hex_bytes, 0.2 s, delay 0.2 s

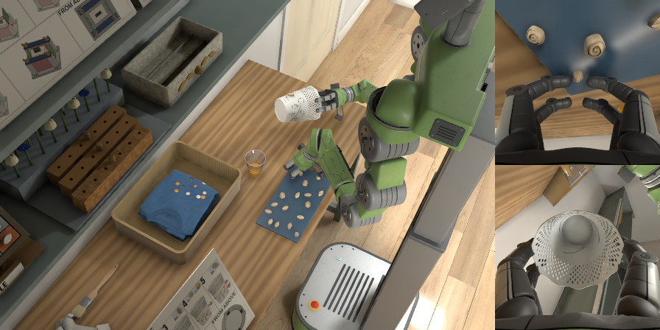R 273 1445 1433, -89 -14 -43, 42 -59 -69, 112, tips 18 -65 147, 18 64 147, -18 64 147, -18 -62 147. L 232 1590 1241, -20 94 27, -80 0 -60, 19, tips 18 19 130, 18 -16 130, -18 -16 131, -18 16 131. Base. Camera 1606, 2 78 62, 100 -3 0

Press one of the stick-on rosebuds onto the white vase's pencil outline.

8008008008008008003B18008008008008008008008008008008008008017FA809800800800F3E8007D38018008258018008258018007DB801800800800
